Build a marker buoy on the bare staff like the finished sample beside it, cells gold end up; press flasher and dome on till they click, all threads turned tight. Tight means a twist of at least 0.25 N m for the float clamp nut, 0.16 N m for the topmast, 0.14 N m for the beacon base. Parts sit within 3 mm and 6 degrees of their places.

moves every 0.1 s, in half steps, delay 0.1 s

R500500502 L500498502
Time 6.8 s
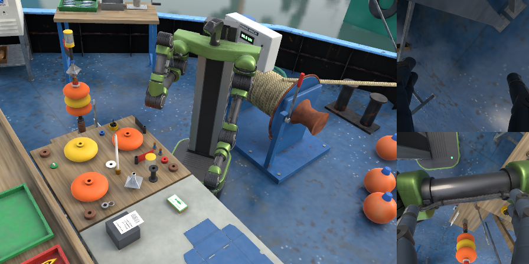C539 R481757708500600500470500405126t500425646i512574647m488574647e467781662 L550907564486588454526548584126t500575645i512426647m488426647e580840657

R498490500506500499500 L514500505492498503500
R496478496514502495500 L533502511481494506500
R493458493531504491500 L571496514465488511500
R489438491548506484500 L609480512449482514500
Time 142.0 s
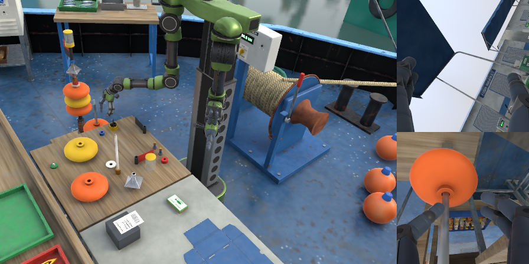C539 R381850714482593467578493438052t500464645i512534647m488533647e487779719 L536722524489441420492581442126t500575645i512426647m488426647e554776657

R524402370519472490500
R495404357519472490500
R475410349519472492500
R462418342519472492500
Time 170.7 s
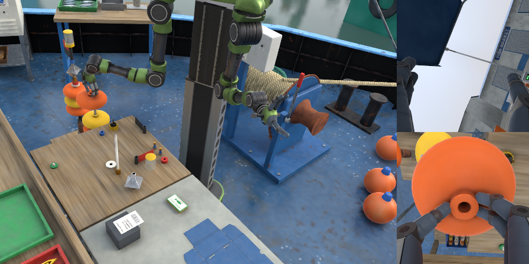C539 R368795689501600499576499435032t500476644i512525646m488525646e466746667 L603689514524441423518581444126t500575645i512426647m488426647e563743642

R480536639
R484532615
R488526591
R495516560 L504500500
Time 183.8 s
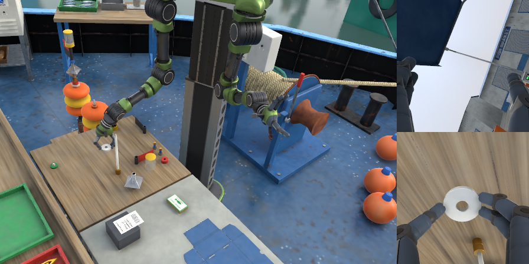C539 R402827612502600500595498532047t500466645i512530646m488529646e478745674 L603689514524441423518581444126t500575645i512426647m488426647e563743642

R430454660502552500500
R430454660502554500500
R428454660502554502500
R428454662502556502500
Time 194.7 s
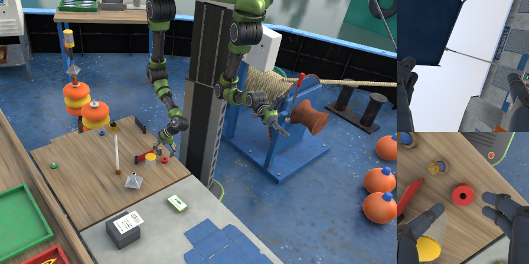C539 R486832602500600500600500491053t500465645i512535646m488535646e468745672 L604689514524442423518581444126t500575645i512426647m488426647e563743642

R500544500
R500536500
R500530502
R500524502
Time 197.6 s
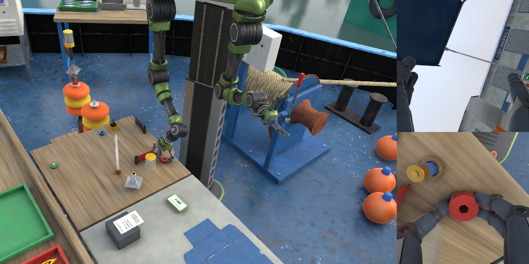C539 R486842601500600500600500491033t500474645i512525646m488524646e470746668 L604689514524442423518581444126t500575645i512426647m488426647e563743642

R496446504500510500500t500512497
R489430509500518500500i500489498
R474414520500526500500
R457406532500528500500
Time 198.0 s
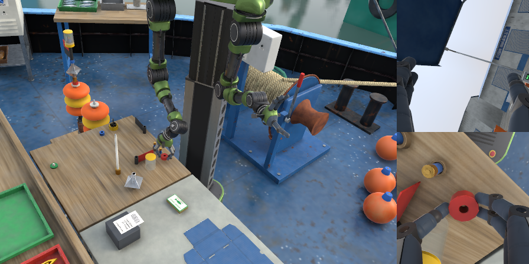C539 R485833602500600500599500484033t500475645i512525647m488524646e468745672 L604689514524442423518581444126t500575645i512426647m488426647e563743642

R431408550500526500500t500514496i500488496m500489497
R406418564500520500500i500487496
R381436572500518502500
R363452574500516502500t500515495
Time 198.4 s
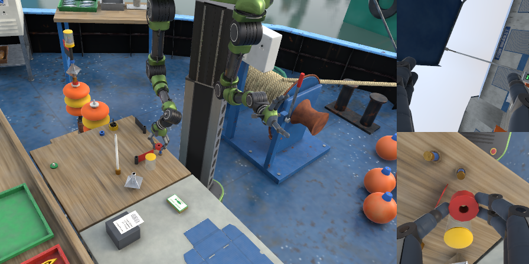C539 R472820610501600500596499472033t500475645i512525647m488524646e465744685 L604689514524442423518581444126t500575645i512426647m488426647e563743642

R351468569500516502500m500489497
R344480565500516502500
R338492560502516502500
R334498556502518502500
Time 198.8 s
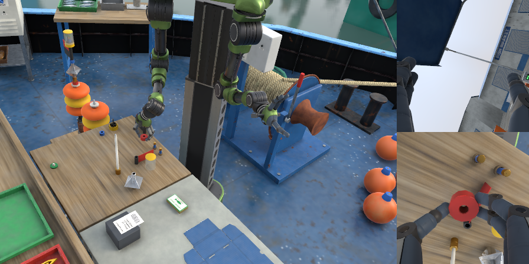C539 R452816618501600499593499464032t500475645i512525647m488524646e470741695 L603689514524441423518581444126t500575645i512426647m488426647e563743642

R332504556500518502500
R332506558500518504500
R336506566500516504500
R341504576502516504500
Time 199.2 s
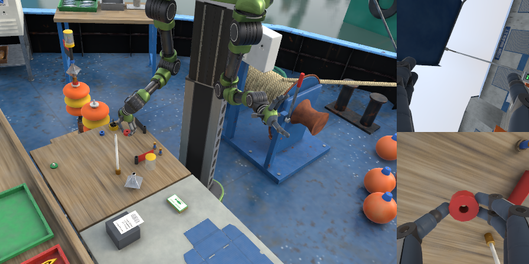C539 R427816626502600499590498456032t500475645i512525647m488524646e484741693 L604689514524442423518581444126t500575645i512426647m488426647e563743642

R349500591502516504500
R356496604502514504500
R369492619502512504500
R382488630502512502500
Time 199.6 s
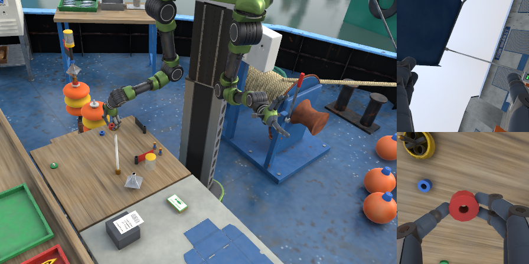C539 R402816641501600499585499448032t500475645i512525647m488524646e488743678 L603689514524442423518581444126t500575645i512426647m488426647e563743641

R399484642502510502500
R412482651502508502500
R422480658502506502500
R430480662502506502500
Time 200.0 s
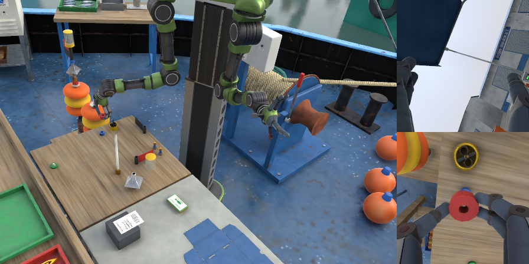C539 R389814660501600499583499444032t500475645i512525647m488524646e486744671 L603689514524442423518581444126t500575645i512426647m488426647e563743642

R431484665502506502500
R431490663502506502500
R430498660502508502500
R430506654502508502500
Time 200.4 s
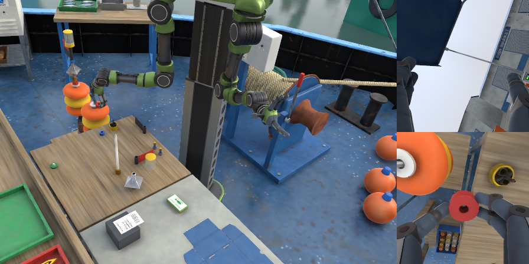C539 R377812687501600499581499441032t500475645i512525647m488524646e475746666 L603689514524442423518581444126t500575645i512426647m488426647e563743642

R434514639502510502500
R441520621502510500500
R449522596502510500500
R459520575
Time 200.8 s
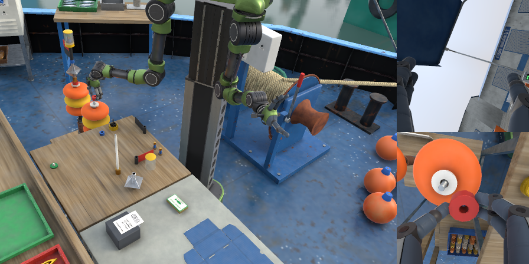C539 R368814704500600499578499438032t500475645i512525647m488524646e464745668 L603689514524441423518581444126t500575645i512426647m488426647e563743641

R474514548
hold
hold
hold
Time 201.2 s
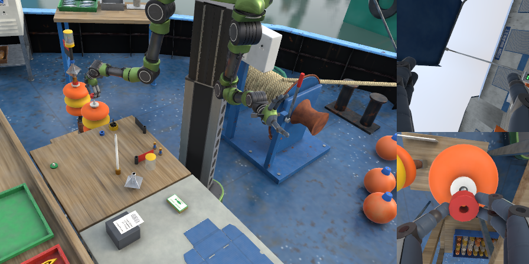C539 R363817712500600500577500436032t500475645i512525647m488524646e456744672 L603689514524441423518581444126t500575645i512426647m488426647e563743642

hold
Rt500514496i500486496
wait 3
R502498498
hold
hold
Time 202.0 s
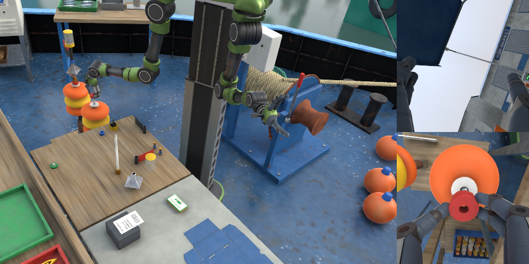C539 R363817712500600500577500436032t500475645i512525647m488524646e456744672 L603689514524441423518581444126t500575645i512426647m488426647e563743642

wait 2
R502502500
R502506502500502498500
R504510502
R504510502500500496500
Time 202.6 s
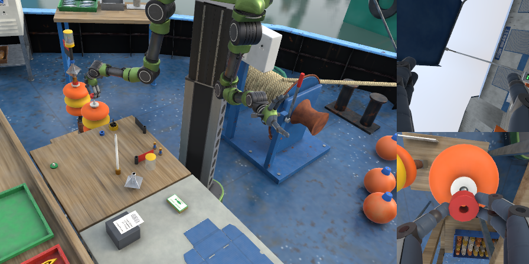C539 R363817712501600500576500435032t500475645i512525647m488524646e456744672 L603689514524441423518581444126t500575645i512426647m488426647e563743642

R504512502
R502512502
R502514502
R502514502
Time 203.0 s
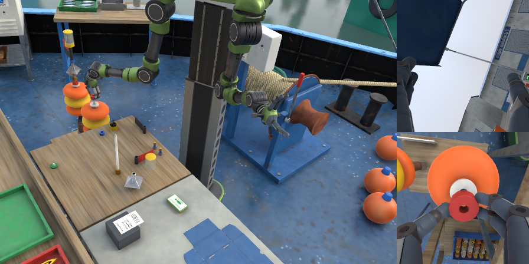C539 R363819712502600500577498436032t500475645i512525647m488524646e455744672 L603689514524441423518581444126t500575645i512426647m488426647e563743642

R502514500
R502514500
R502512500
R502512500
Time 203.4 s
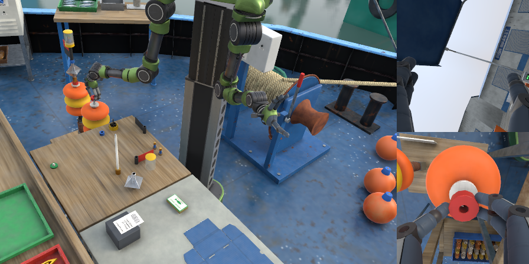C539 R364822712502600500577498436032t500475645i512525647m488524646e454744672 L603689514524441423518581444126t500575645i512426647m488426647e563743642

R502514500
R502498500
hold
hold
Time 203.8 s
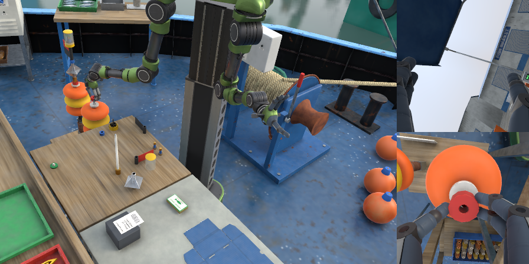C539 R363822712502600500577499436032t500475645i512525647m488524646e454744673 L604689514524442423518581444126t500575645i512426647m488426647e563743642

hold
hold
hold
R502492500
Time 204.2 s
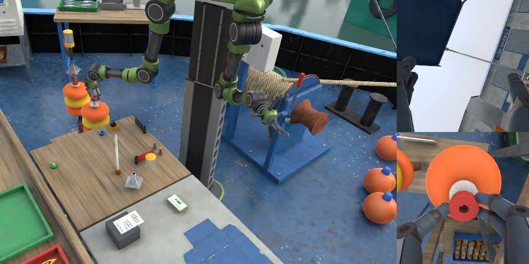C539 R363822712502600500577498436032t500475645i512525647m488524646e454744673 L603689514524441423518581444126t500575645i512426647m488426647e563743642

R502484500
R502478500502500500500
R504474502
R506476503
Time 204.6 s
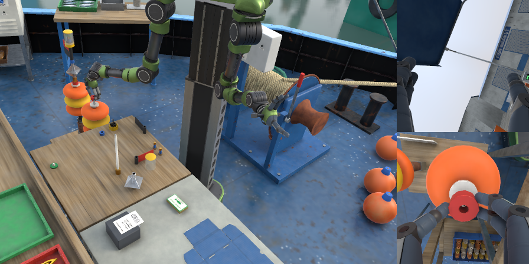C539 R363820712502600501577499436032t500475645i512525647m488524646e455744672 L603689514524441423518581444126t500575645i512426647m488426647e563743642

R508476505
hold
R506488503
hold
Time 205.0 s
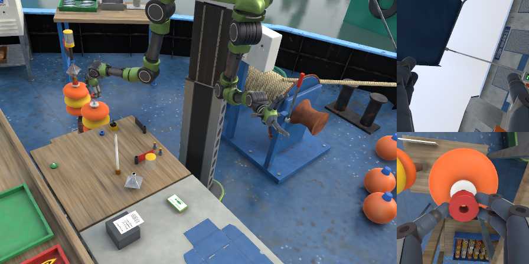C539 R364817713502600501576499436032t500475645i512525647m488524646e456744672 L603689514524441423518581444126t500575645i512426647m488426647e563743642

hold
hold
R500500500
R500504500
R498508498
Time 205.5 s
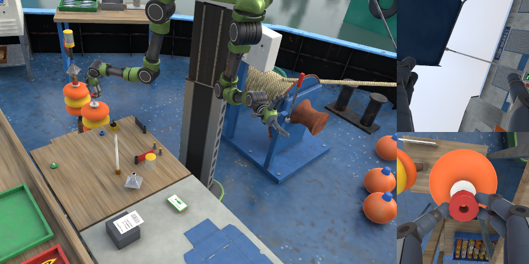C539 R364817713502600501577499436032t500475645i512525647m488524646e456744672 L603689514524441423518581444126t500575645i512426647m488426647e563743642

R498510498
R498512498
R498512500
R498514500
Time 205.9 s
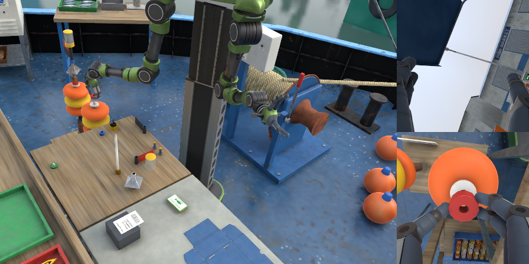C539 R364818712502600501577499436032t500475645i512525647m488524646e456744672 L603689514524441423518581444126t500575645i512426647m488426647e563743642

R500514500
R500514500
R502514500
R502514500
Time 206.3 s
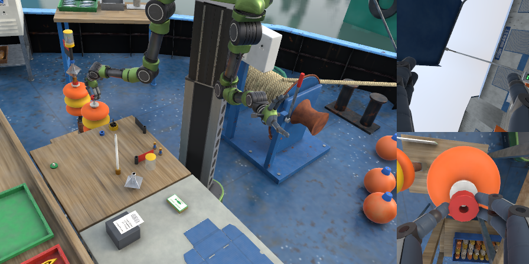C539 R364821712502600501577499436032t500475645i512525647m488524646e455744672 L603689514524441423518581444126t500575645i512426647m488426647e563743642

R502514500
R502514500
R502516500
R502498500
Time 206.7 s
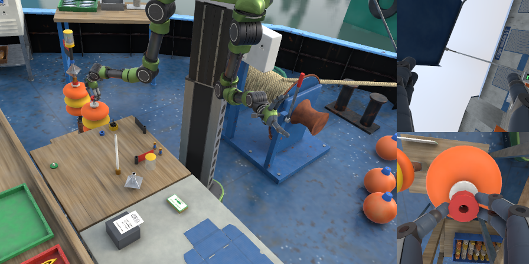C539 R363822712502600501577499436032t500475645i512525646m488524646e454744672 L604689514524442423518581444126t500575645i512426647m488426647e563743642

hold
hold
hold
Rt500513497i500486495
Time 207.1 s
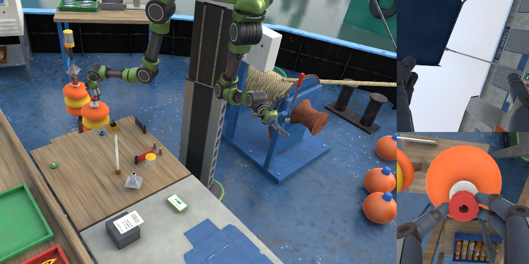C539 R363822712502600501577499436032t500475645i512525646m488524646e454744672 L603689514524441423518581444126t500575645i512426647m488426647e563743642

hold
hold
R502498498
hold
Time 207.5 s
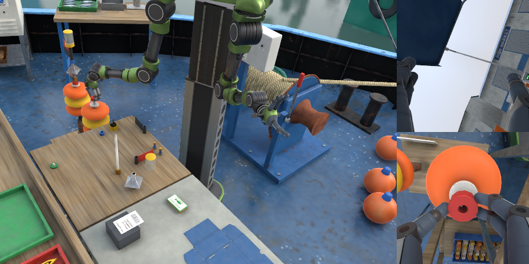C539 R364822712502600501577499436033t500474645i512524646m488523646e454744672 L603689514524441423518581444126t500575645i512426647m488426647e563743642

R502498498
R502500500
R502504500
R502510500t500515495
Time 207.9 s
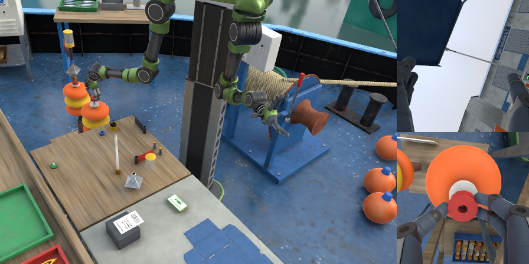C539 R364822712502600501577499436033t500474645i512524646m488523646e454744672 L603689514524441423518581444126t500575645i512426647m488426647e563743642

R502514500
R502518500500500498500
R500500500500500500500
R502498500
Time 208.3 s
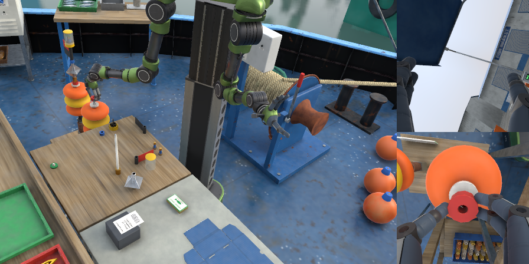C539 R363822712502600501577499436032t500474645i512524646m488523645e454744673 L604689514524442423518581444126t500575645i512426647m488426647e563743642

hold
R500494502500500500500
hold
hold
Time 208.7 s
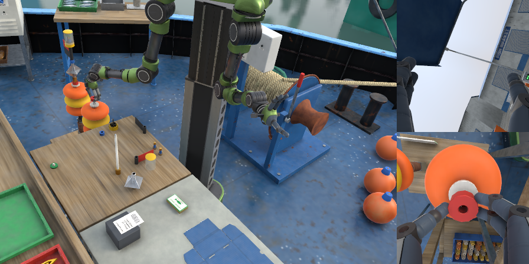C539 R363822712502600501577499436033t500474645i512524646m488523646e454744672 L603689514524441423518581444126t500575645i512426647m488426647e563743641

hold
R504500500
R502504500
R502506500
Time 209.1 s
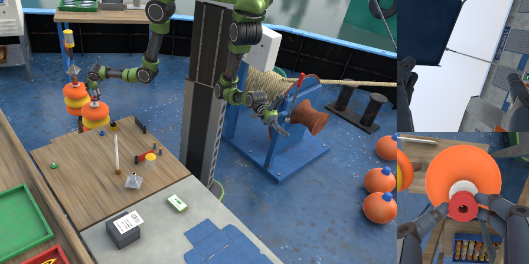C539 R363822712502600501577499436033t500474645i512524646m488523646e454744672 L603689514524441423518581444126t500575645i512426647m488426647e563743641

R502508500
hold
hold
R502502500
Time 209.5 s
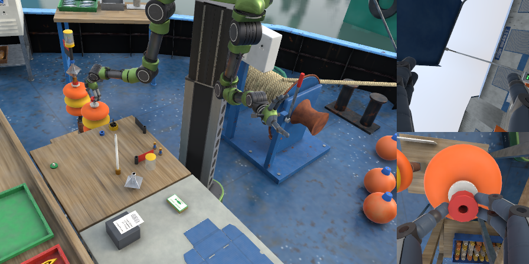C539 R364823712503600501577499436033t500474645i512524646m488523646e454744672 L603689514524441423518581444126t500575645i512426647m488426647e563743642

R502504500
R502506500
R502506502
R502508502
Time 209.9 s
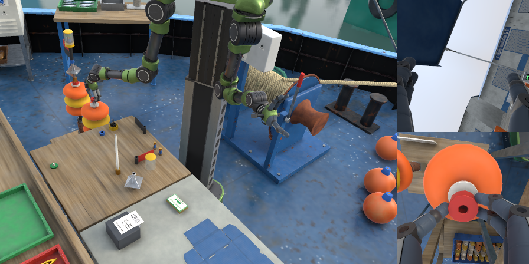C539 R364824712502600501577499436033t500474645i512524646m488523646e454744673 L603689514524441423518581444126t500575645i512426647m488426647e563743642

R502508502
R502508500
R502506500
R502506500
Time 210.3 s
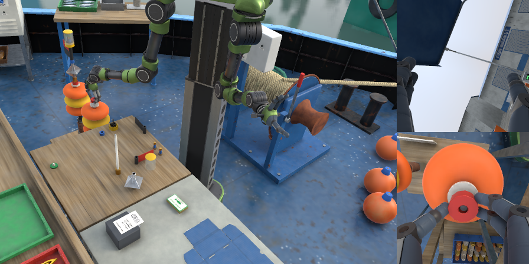C539 R364826712503600501576499436033t500474645i512524646m488523646e453744673 L603689514524441423518581444126t500575645i512426647m488426647e563743642

R502506502
R502508502
R502508502
R502508500
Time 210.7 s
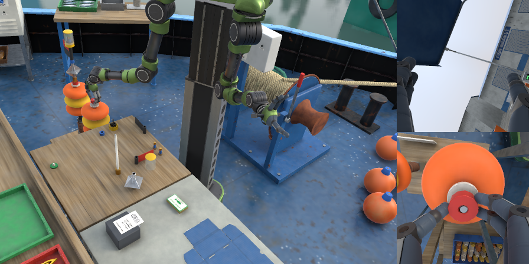C539 R364827712502600501577499436033t500474645i512524646m488523646e453744673 L603689514524441423518581444126t500575645i512426647m488426647e563743642

R502508500
R502508500
R502508500
R502506502
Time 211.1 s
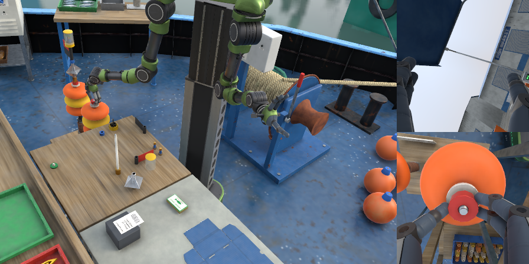C539 R364828712503600501577499436032t500474645i512524646m488524646e452744673 L603689514524441423518581444126t500575645i512426647m488426647e563743642

R502506502
hold
hold
hold
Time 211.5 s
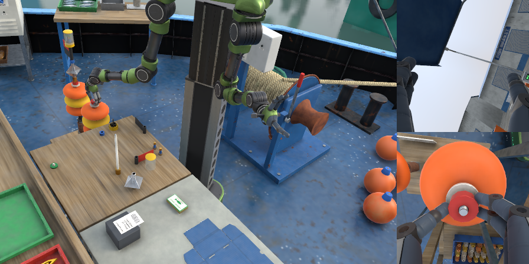C539 R363829712502600501577499436032t500474645i512524646m488524646e452744673 L603689514524442423518581444126t500575645i512426647m488426647e563743642

hold
R502502500
hold
R502500500
R500498502
R502500502
R502498504
R504498504
R504500502
R504502502
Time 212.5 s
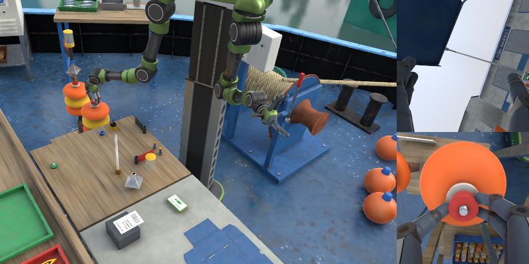C539 R363828712502600501577499436032t500474645i512524646m488524646e452744673 L603689514524441423518581444126t500575645i512426647m488426647e563743642

R504504502
hold
R504504500
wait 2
R506500501
R506502499
R504500498
R502498496
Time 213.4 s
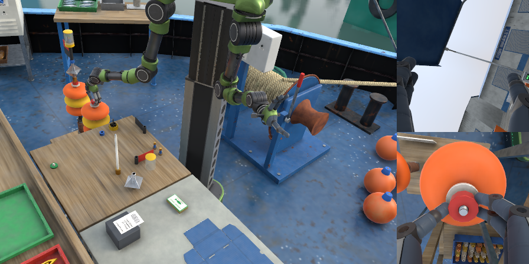C539 R364829712502600501577499436032t500474645i512524646m488524646e453744673 L603689514524442423518581444126t500575645i512426647m488426647e563743642

R502500498t500514497i500487497m500488497
R502504498
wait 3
R502504500
R500502500
hold
R498500500
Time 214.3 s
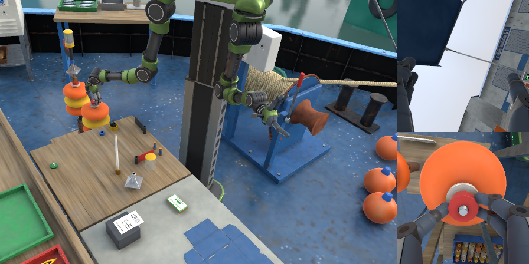C539 R363828712502600501577499436032t500474645i512524646m488523646e452744673 L603689514524442423518581444126t500575645i512426647m488426647e563743642

R498498502
hold
R500498504
R498498504
R498500504
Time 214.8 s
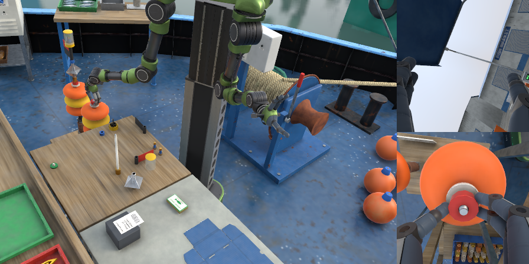C539 R363828712502600501577499436033t500474645i512525646m488524646e452744673 L603689514524442423518581444126t500575645i512426647m488426647e563743642

R498502504
hold
R500504502
R502504500
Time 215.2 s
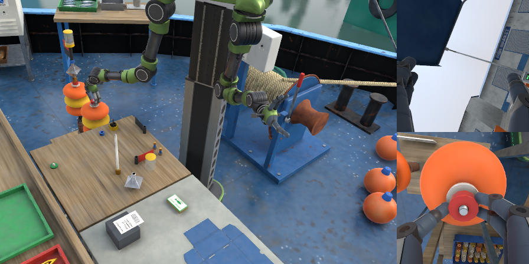C539 R363828712502600501577499436032t500475645i512525646m488524646e452744673 L603689514524441423518581444126t500575645i512426647m488426647e563743642

R502504498
R502502500
R504500502
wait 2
R506498503
R506500503
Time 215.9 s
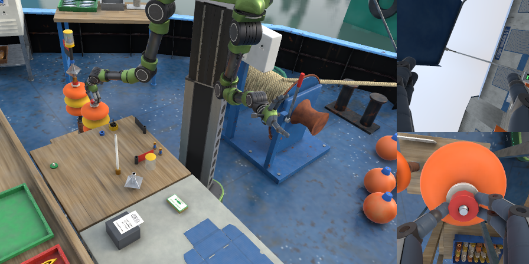C539 R363828712502600501577499436033t500474645i512525646m488524646e452744673 L603689514524442423518581444126t500575645i512426647m488426647e563743642

R506502505
R504504502
hold
R504504502
hold
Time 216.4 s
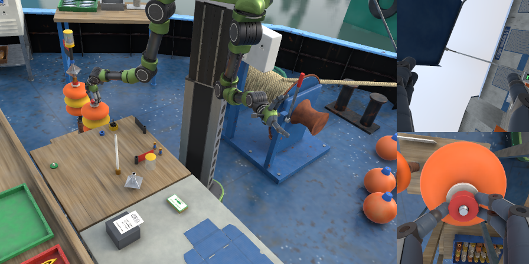C539 R363828712502600501577499436033t500474645i512525646m488524646e452744673 L603689514524442423518581444126t500575645i512426647m488426647e563743642

R504502502
R506500501
R508500501
R508500499
hold
R504500500
R502502500
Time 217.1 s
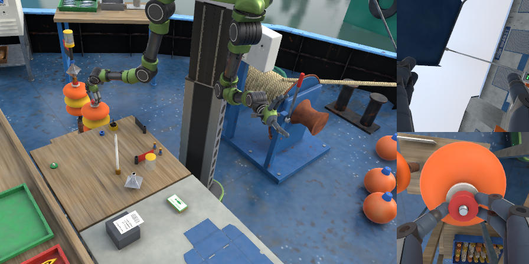C539 R364828712502600501577499436033t500474645i512524646m488524646e453744673 L603689514524441423518581444126t500575645i512426647m488426647e563743642

R502504502
R502506502
R502506500
hold
R504504498
R504502496
hold
